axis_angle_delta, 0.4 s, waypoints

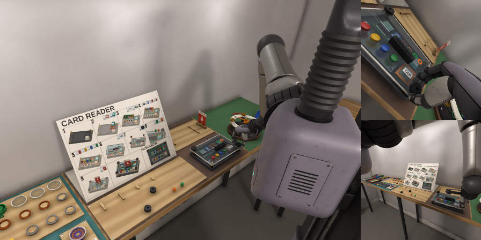R 180 -492 43, 0 0 -100, 87 -49 0, 20, tips 11 21 104, 20 53 106, 5 53 106, -9 36 47. Base. Camera 170 487 724, 25 -82 -52, -94 -32 6

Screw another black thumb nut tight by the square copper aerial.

position: 3.1 -0.4 0.2; rotation: 0.11 -0.96 0.25 0.1; gripper: 2.8; thumb: 0.1 -0.3 0.0; index: 0.0 0.5 0.0; middle: 0.0 0.4 0.0; ring: 0.0 -0.1 0.1
base: 0.0 0.0 0.0
